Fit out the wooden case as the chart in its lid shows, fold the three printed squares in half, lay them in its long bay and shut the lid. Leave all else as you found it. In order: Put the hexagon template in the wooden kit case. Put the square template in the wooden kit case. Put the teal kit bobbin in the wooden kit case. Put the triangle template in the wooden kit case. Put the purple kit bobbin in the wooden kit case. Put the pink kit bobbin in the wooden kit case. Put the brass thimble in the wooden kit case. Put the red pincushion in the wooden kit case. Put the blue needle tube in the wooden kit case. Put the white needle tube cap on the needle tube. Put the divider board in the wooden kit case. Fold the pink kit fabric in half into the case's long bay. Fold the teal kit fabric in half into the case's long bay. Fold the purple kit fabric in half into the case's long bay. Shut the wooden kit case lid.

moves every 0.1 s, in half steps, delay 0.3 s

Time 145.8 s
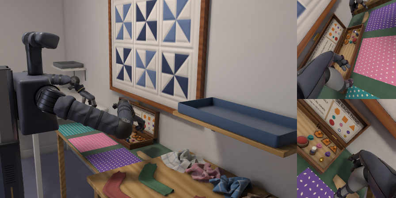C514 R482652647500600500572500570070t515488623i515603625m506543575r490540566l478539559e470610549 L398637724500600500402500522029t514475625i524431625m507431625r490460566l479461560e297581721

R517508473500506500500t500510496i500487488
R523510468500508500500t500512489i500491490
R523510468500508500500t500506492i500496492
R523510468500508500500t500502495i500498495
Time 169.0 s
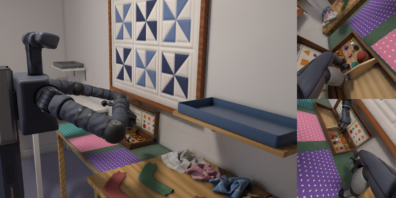C514 R470637619500600500531500595036t515512612i515582613m506544574r490540566l478539560e465602516 L467665709503600501447501585001t515461625i524446626m506446626r490457556l478458551e382597714

L500508500
L500510500
L500510500
L500508500
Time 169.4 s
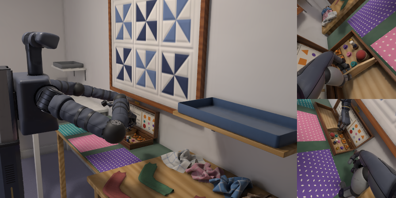C514 R470637619500600500531500595036t515512612i515582613m506544574r490540566l478539560e465602516 L467667709503600501447501585001t515461625i523446625m506446626r490457556l478458551e382598713

hold
hold
hold
Rt500498503i500503504m500500505
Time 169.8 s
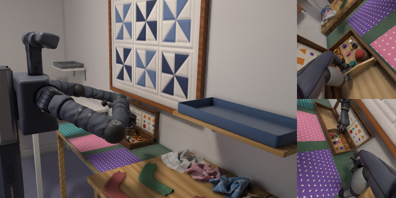C514 R470637619500600500531500595036t515512612i515582613m506544574r490540566l478539560e465602516 L467669709503600501447501585001t515461625i523446625m506446626r490457556l478458551e383600712

Rt502491509i502511510m499504523
Rt502484511i505518511m498527543
Rt499481507i505515506m500552543
Rt499486502i506509501m501555525
Rt499494499i504504499m502533506
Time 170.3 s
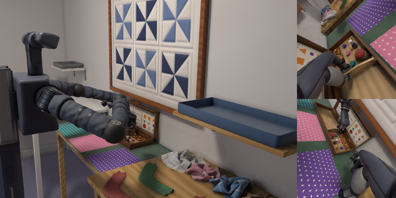C514 R470637619500600500531500595042t516508617i515588619m506543583r490540566l478539560e465602516 L467669709503600501447501585001t515461625i523446625m506446626r490457556l478458551e383600712

Rt499497499m501516499
Rm500506500
hold
Rm500501500
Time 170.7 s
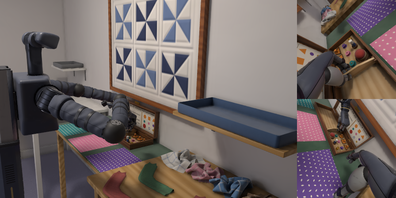C514 R470637619500600500531500595096t516489623i523605624m506600626r490540566l478539560e465602516 L467669709503600501447501585001t515461625i523446625m506446626r490457556l478458551e383600712

hold
R498502502t500512502i500489502m500493500 Lt501489496i499506498m500506497
R493504507500504500500t500517501i500483501m500488500 Lt500498500i500501500m500501500
R485508513500508500500t500515501m500488500 Lt500501500i500499500m500499500
R480510521500512500500t500511500i500489500m500488500 Lt500502500i500498500m500498500
R477512524500514500500t500513500i501487500m500488500 L500494500t500503499i500496499m500496499
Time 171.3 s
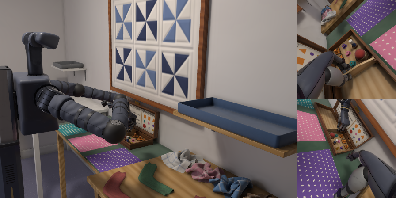C514 R469637619500600500531500595096t515490624i523602625m506605625r490540566l478539560e465602517 L467669709503600501447501585001t515462625i523446625m506446626r490457556l478458551e383600712

R475514526500514500500t500512500m500488500 L498478500t500506500i500494500m500493500r500501501l500501501
R475514524500514500500t500504500i500495500m500489500 L494456499500498500500t500505500i500494500m500495500r500502503l501502502e486472520
R475514524500514500500t500502500i500498500m500495500 L487440493500492502500t500511500i500488501m500489500r500503504l501502503e468456530
R475514524500514500500t500498500m501500500e507516538 L475438491499484504500t501515499i500484500m500485499r500501506l501501505e456456536
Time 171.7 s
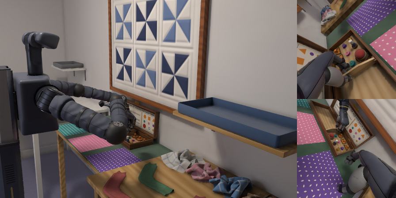C514 R465639623500600500539500592061t515509625i524583625m506588625r490540566l478539560e466605522 L467669709503600501447501585006t514464625i523443625m507443626r490457556l478458551e383600712

R475514524500514500500t500504500i500497500m500499500r500500499l501500499 L465456489497478504500i501488500e442464538
R475512524500514498500t500499500i499500500m500499500r501500500l501500500 L459476490498472502500r500500504l500500503
R475514524500514498500t500505500i500498500m500497500r500500499 L457492490498468502500t500502500l500500502
R475514524500514500500t500501500i500501500r500500501 L455498489500468502500r500500502l500500502
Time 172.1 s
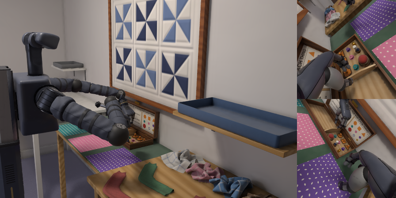C514 R460643628499600500549500587048t515515625i524577625m506579625r490540566l478539560e467609530 L464658708501600501442500581031t515476625i523429626m507430626r490460561l479461555e376592719

R475514524500514500500 L455500489500468500500r500500502
R475514524500514500500 L455502489500466500500
R475514524500514500500 L453502491498466500500e448472514
R475514524500514500500 L453502489498468500500e453468511
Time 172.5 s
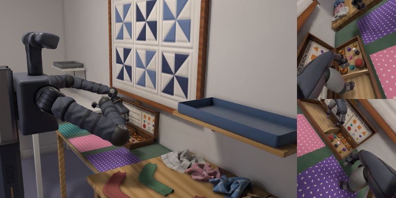C514 R455645633500600500557500582044t515517625i524575625m506577625r490540566l479539559e467614538 L456655706500600501427500568044t515483624i524424625m507424625r490460564l478461558e362586726

R475514524498514500500 L453504489500468500500
R477514524498516500500 L453504489500466500500
R477514524500516500500 L455502489500466500500
R475514524500514500500 L455502489500466502500
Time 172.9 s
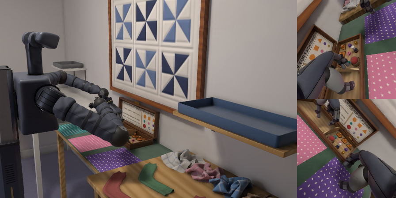C514 R450648638500600500565500576044t515517625i524576625m506576625r490540567l479539560e466619548 L446655704500600500412500547044t515483624i524424625m507423625r490460566l478461559e350580729

R475514524500514500500 L453502489500466502500
R475514524500514500500 L453502489498466500500
R475514524500514498500 L455504489498466500500
R475514524500514498500e486512542 L457504490500468500500
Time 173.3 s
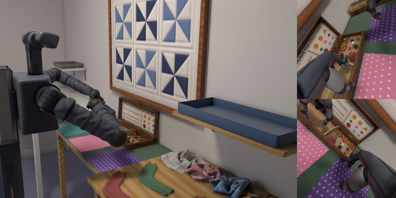C514 R444652644500600500575500567044t515517625i524576625m506576625r490540567l479539560e463623558 L434656702500600501402500521044t515483624i524424625m507423625r490460566l478461559e341576730

R477514522500512500500 L459502490500470500500e472508499
R482510519500510500500 L465502491500474500500
R488506512500508500500 L475500493500480500500
R491504506500506500500 L484500497500488500500
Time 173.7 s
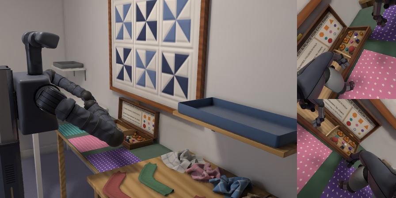C514 R439655650500600500581500558044t515517625i524576625m506576625r490540567l479539560e459627568 L424656699500600500400500496044t515483624i524424625m507423625r490460566l478461559e331580731

R495502503
hold
hold
hold
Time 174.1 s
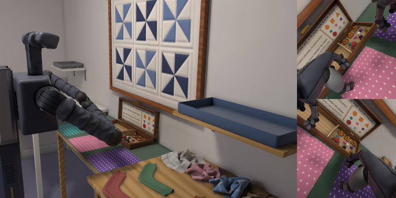C514 R436657653500600500585500553044t515517625i524576625m506576625r490540567l479539560e457628573 L419656698501600500402501481044t515483624i524424625m507423625r490460566l478461559e327581730

R500500500 B500500508
B500500525
L498500502500498500500 B500500542
B500500552
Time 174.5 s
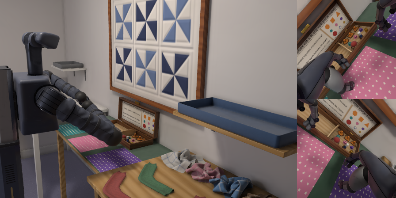C514 R436657653500600500585500553044t515517625i524576625m506576625r490540567l479539560e456628574 L418657698501600500402501480044t515483624i524424625m507423625r490460566l478461559e327581730

R496500501 B500500551
B500500540
R502500498 B500500522
hold
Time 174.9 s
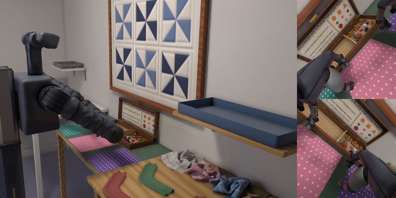C514 R428657662500600500579500562044t515517625i524576625m506576625r490540567l479539560e458628585 L406657705501600500405501469044t515483624i524424625m507423625r490460566l478461559e312581727

hold
L502500498
hold
hold
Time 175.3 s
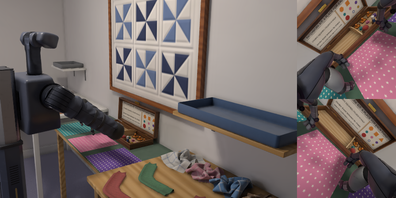C514 R422657668500600500574500568044t515517625i524576625m506576625r490540567l479539560e458628594 L396657709501600500408501461044t515483624i524424625m507423625r490460566l478461559e301581724

R500502500 L500502500
R500510500 L500512498
R500522498 L500522498
R500536498 L500536500
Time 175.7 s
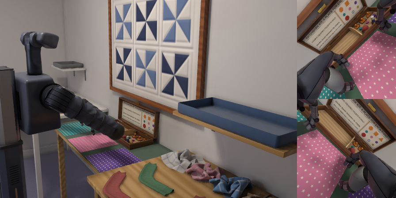C514 R422657668500600500574500568044t515517625i524576625m506576625r490540567l479539560e458628594 L397657709501600500408501462044t515483624i524424625m507423625r490460566l478461559e302581724

R500544500 L500544500
R500548500 L498548498
R500546500 L498548498
R500544498 L500544498
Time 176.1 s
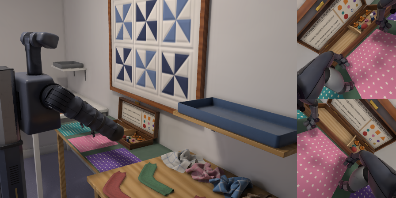C514 R423662668500600500574500568044t515517625i524576625m506576625r490540567l479539560e457630592 L397661709501600500408501462044t515483624i524424625m507423625r490460566l478461559e303583724

R500540498e498508489 L500540500
R502530500 L500530498500500502500
R500518500 L500520498
R500508498 L500510500
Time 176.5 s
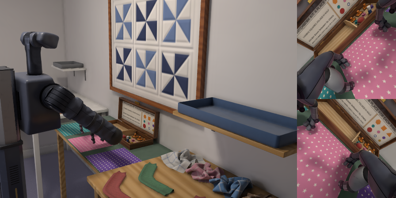C514 R423672668500600500574500568044t515517625i524576625m506576625r490540567l479539560e455634589 L397672709500600500408500462044t515483624i524424625m507423625r490460566l478461559e306588724

hold
R500500500
hold
hold
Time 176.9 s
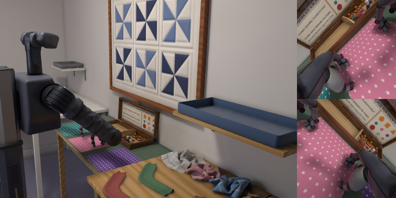C514 R423677668500600500574500567044t515517625i524576625m506576625r490540567l479539560e455635588 L397677708500600500408500462044t515483624i524424625m507423625r490460566l478461559e307591725

R500502500 L500502500
L500506500
R500502500 L500506500
R500502500 L500506500
L500508500
R500502500
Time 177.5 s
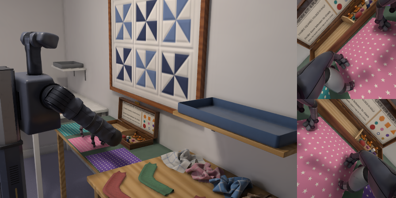C514 R423677668500600500574500567044t515517625i524576625m506576625r490540567l479539560e455635588 L397677709500600500408500462044t515483624i524424625m507423625r490460566l478461559e308591724

R500504500 L498506500
hold
hold
R500502500
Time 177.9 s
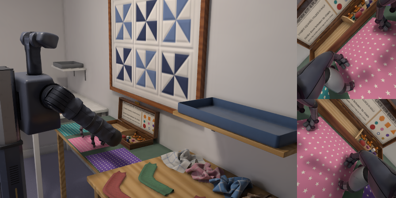C514 R423677668500600500574500568044t515517625i524576625m506576625r490540567l479539560e455635588 L397678709500600500408500462044t515483624i524424625m507424625r490460566l478461559e308591724

hold
Lm499500501
Li499500501
hold
Rt500501500
Rt501509499i500496500m500496499r500500498l500500499 Lt501490499i500505499m500505499r500500499l501500499
Rt501517497i499492499m500492498r500500497l500500497 Lt501481496i500509498m500509497r500500497l501500497
R502504502t502523494i499489498m499489497r500500497 L498506500t500501500i501501500m501501500r500500501l500500501
Rt501516496i499490498m500491498r500500497l501500497 Lt500499500i500505500m501502500r500500501l500500501
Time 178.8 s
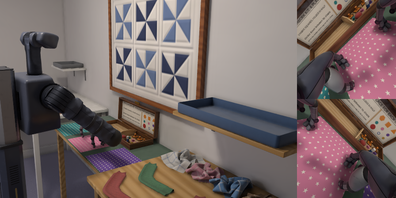C514 R423678668500600500574500567044t515518625i524576625m506576625r490540567l479539560e455635588 L397677708500600500408500462044t515483624i523424626m506424626r490460566l478461559e307591724

Rt500505499i500494499m500496500r500500497 Lt499508502i500500501m500498502l500500502
Rt499497502i500498500l500500498 L498506500t500501501i500503500m500501500
R500502500t499493503i500501501m500502502r500501500l501500500 Lt500497500m500502500
Rt499489503i500503502m500504502r500500502l500500502 Lt500501500i500501500m500501500
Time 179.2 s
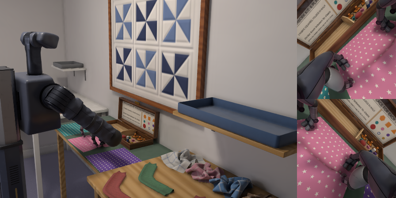C514 R423678668500600500574500567013t517539620i523567624m506565623r490540563l479539556e455635588 L397678709500600500408500462033t515475623i524427625m506428625r490460566l479461559e307591724

R500504500t499488503i501505502m500505502r500501504l500500504 Lt500496499i500503499m500502499l500500499
Rt499490502m500505501 Lt500492498i500506499m500504499r500500497l500500497
Rt499491501i501506501r500500502 Ll501500497
Rt500491501i501506501m500503501r500500501l500500501 Lt500504501i500502500m500498501r500500501l500500501
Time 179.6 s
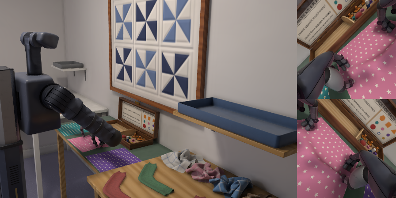C514 R423678668500600500574500568018t516533623i523565624m506566624r490540562l479540556e455635588 L397678709500600500408500462031t515475624i524428626m506430625r490460566l479461560e307591724

R500504498t500491501i501506501 Lr500500502l500500502
R500500500500500500500t500492501i501506501 L500500500500500500500r500500502
Rm500502500 Lt500504501
hold
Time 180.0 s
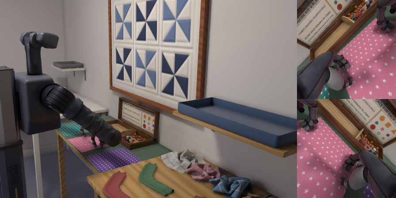C514 R423678668500600500574500568028t515526624i524568625m506570625r490540566l479540559e455635588 L397678709500600500408500462024t515470623i524430625m506433624r490460564l479461557e308592724

Ri500502500m500501500
Rt500499500m500499500 Lt499503500
Rt500498500i500502500m500499500
R500504500t500499500 L500504500
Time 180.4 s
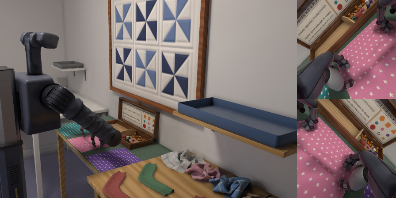C514 R423677668500600500574500568037t515520625i524572626m506572625r490540566l479540559e455635588 L397677709500600500408500462031t515475624i524430625m506430625r490460566l478461559e307592724

Ri499501499
R500504500 L500506502t500502501
Rt500501500i500499500m500499500
Rt501508499i500495500m500496499r500500499l500500499
Rt501516497i499491499m500492498r500500497l500500497 Lt500496500i500504500m500505500
R502506500t502526493i499487497m500488496 Lt500495500
Rt502525492i499487497m499488496r500500497l501501498 Lt500495500i500504500m500505500
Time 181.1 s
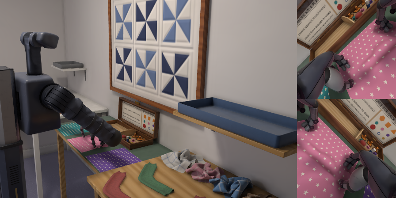C514 R423678668500600500574500568038t515520624i523574625m506571625r490540566l479540559e455635588 L398678709500600500408500462032t515477624i524430625m506430625r490460566l478461559e308591724

Rt502517494i499489497m499490497r500500497l501501498 L500506500t500494500i500504500m500505500
Rt501509497i499492498m500493498l501501498 Lt500493499i500504500m500505500
R500502502t501506499i499494499m500495499r500500497l500500498 L500504502t500493499i500504500m500505500
Rt501507498i499493499m500495499l500500498 Lt500492499i500504500m500505500
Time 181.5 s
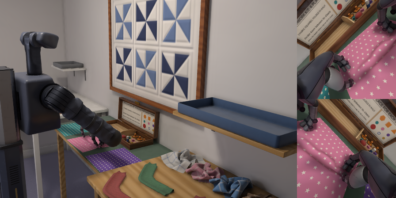C514 R423678668500600500574500568001t517544619i523560623m506559622r490540563l479540556e455635588 L397677709500600500408500462026t515476625i524434625m506435625r490460566l478461559e308591724

R500504500t501508497i499492498m500494499r499500497l500500498 L502504502i500504500m500505500
Rt501510496i499491497m500493498l500501498 Lt500495500i500504500m500505500
R500506500i499490497m500493497r500501498l500501498 Lt500495500i500504500m500505500
Rt501511495m499492497 L502506502t500494500i500505500m500505500
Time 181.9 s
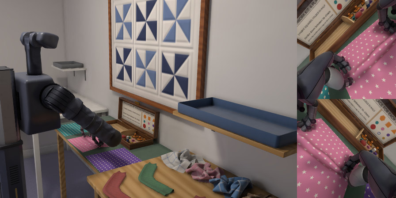C514 R423678668500600500574499567000t517548618i522556623m506554622r491540559l479541554e455635588 L397677709500600500408500462016t515471625i524439625m506441625r490460566l478461559e307591724

Rt501512495i499489497r500501499 Lt500493499i500505500m500506499
Rm499492496r499501499 Lt501491499i500505500m500506500
Rt501513494i498489496m500493496r499502499 L502506502t501491499i500505500
R498506502i498488496m500493497 Lt501492499i500505499
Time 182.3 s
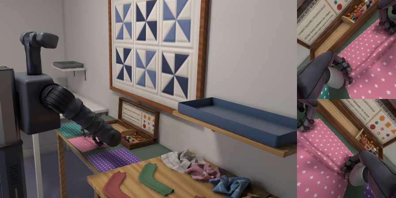C514 R423678668500600501574499567000t517548619i522555624m506553623r490541557l478542551e455635588 L397677709500600500408500462008t514469625i524444625m506447626r490460566l478461559e308591724

Rt502513494 Lt501492499i499505499
Ri498488495 Lt500491499
R498506500t502514494i498488495m500496498 Lt500491499
Rt502514493 Lt501490499i500501500
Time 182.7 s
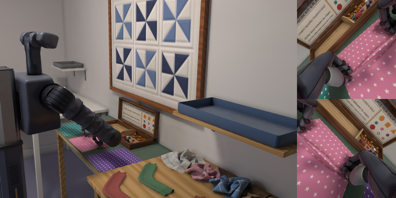C514 R423678668501600501574499567000t516549619i523555624m505547620r490543556l478542551e455635588 L397677708500600500408500462000t514464625i524450625m506453626r490460566l478461559e308591724

Ri497487495 Lt501489496i499501499m499504497
Rt502514493 Lt502477491i497507497m499509494r500500498l501500498
Lt504466486i496512494m498513492r500500497
R500506500 Lt504465485i496513494m498513492r500500497l501500497
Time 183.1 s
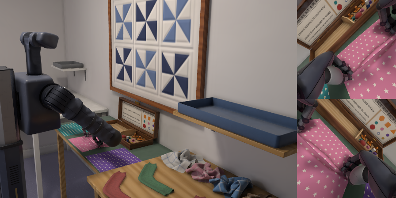C514 R423678668501600501574499567000t516550620i524554625m505546621r490543556l478542551e455635588 L397677708500600500408500462000t514462626i524452625m506452626r490460566l478461559e308591724

Rm501496498 Lm497512493r500500497
Lm498512493r500500497l500500498
Li496512494r500500497l500500498
Rt501515492i498486494m499495498 Lr500500497l500499498
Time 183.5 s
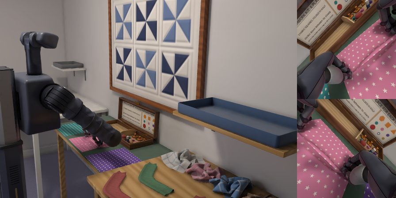C514 R423678668500600501574499567000t516550620i523554625m505546621r490543556l478542551e455635588 L397677708500600500408500462000t514460626i521454624m507454624r490460564l479461557e308591724

Lr500499497l500499498
Ll500499498
Lr500499498l500499498
Lr500499498
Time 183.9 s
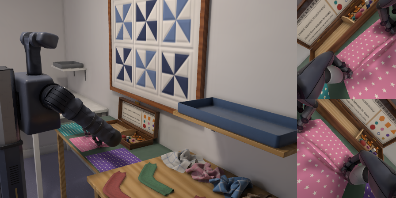C514 R423678668500600501574499567000t517549620i524554625m506546621r490543556l478542551e455635588 L397677708500600500408500462000t514458626i524455624m506454625r490460560l479460554e308591724

Ll500499499
R498504502 L502504502r499499499
R498500500 L502498502r499498499
R500494500 L502492502
R500486500 L500484500
R500478500 L498480500
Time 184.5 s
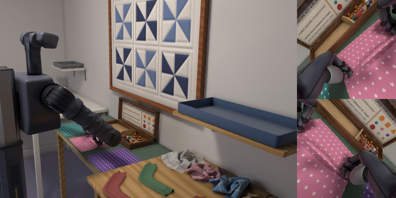C514 R423678668500600501574499567000t517550620i525553625m506545621r490543556l478542551e455635588 L397677709500600500408500462000t515457625i524454624m506454625r490458556l478458551e308591724

R500476500i495488495 L500478500
R500480500 L500480500
R500490500 Lt500500499i499496501m500496500r500500501l501500501
Ri497486494 L500498500r500502505l501502504
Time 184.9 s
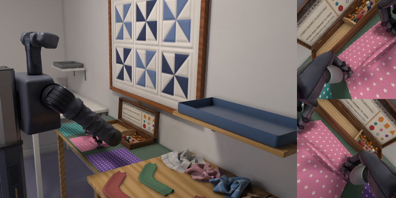C514 R423676668500600500574500568000t517550620i525553625m506545621r490543556l478542551e455635588 L397675709500600500408500462000t515456625i524453625m506454625r490457556l478458551e306590724

Lr500502507l501502505
R500500500t501513494i497487495m500497498r500501499l500501499 L500500500t501488496i498505498m500504498r500501503l500501502
Rt500505498i498492498m500501501r500501498l500501498 Lt501488496m500504498r500499497l500499498
Rt498497501i499497499m500504503r500501498 Lt500496499i500502499m500501500r500499497
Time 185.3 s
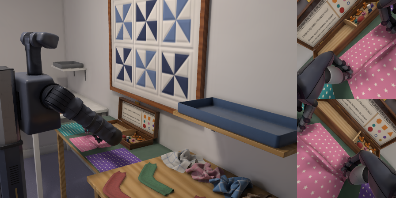C514 R423672668500600500574500568000t517550620i524554625m506545621r490543556l478542551e455634589 L397672709500600500408501462000t515458625i524450625m506451625r490458558l479459553e305589724

Rt498493502i500498500m500506504r500500499l500500499 Ll501500499
Rm500505503r500499502l501499502 Lr500501502l501501502
Rr500498504l501498504 Li500501500m500500499r500501503l501501503
Ri499498499r500499504l501498504 Lr500501503
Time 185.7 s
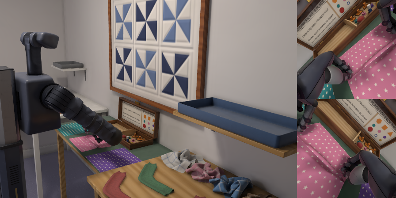C514 R423672668500600500574500568000t517548621i525554626m506546622r490544554l478543549e455634589 L397672709500600500408500462000t515457625i524450625m506451625r490458559l478459553e305589724

Rm500505502r500499503 Lr500500502l500500502
Rr500500502l500500502 Lt500497498i499502499m500501500
hold
Rt498496501r500500501 Lt500496498i499502499
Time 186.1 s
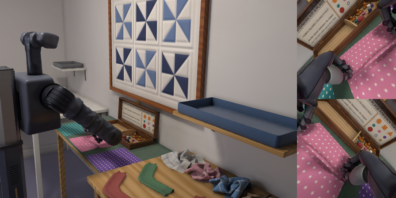C514 R423672668500600500574500568000t517546621i525554626m505546623r490542558l478541553e455634589 L397672709500600500408500462000t515457625i524449626m506450625r490459561l479460556e305589724

Li499503499r500500499l500500499
Rt498497501 Li499502500
R498500498t499492501i500505500m500507501r500499502l501499501 Lt500505500i501494501m500492501r500500501l501500500
R497500495t499483502i501515501m500515502r500500502l500500502 L498500500t500520501i502481501m500482501r500500502l500500502
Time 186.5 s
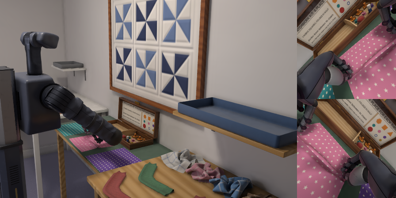C514 R423672668500600500574500568000t516544622i524554626m505550624r490542560l478541555e455634589 L397672709500600500408500462000t515458624i524449625m506450625r490459562l479460557e305589724

R497500495t499479501i501519500m500519500r500501503l500500502 Lt500527501i500474500m500473501r500501503
R496500497t500484501i500515500m500516500r500500503l500500502 L498500500t500522500m500478500r500501503l500500502
R496502497 L498502500500500502500i499487498r500500502
R497502495500500502500i499503500l500500501 L498502500r500500501
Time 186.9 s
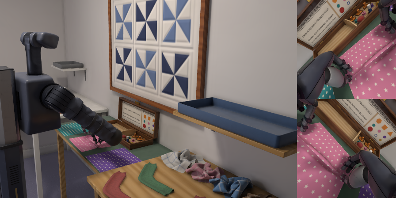C514 R422672668500600500574500568016t515531624i525563626m505562626r490541562l478540556e455634589 L397672709500600500408500462016t515469625i525439628m506437626r490459563l478460557e305589724

R497500495t500500501m501501500r500499501l500500501 L498500500l501501501
R497500495 L498500500
R496500497t500501500r500499501 L498500500
R496500497498500500500r500500501 L498502502
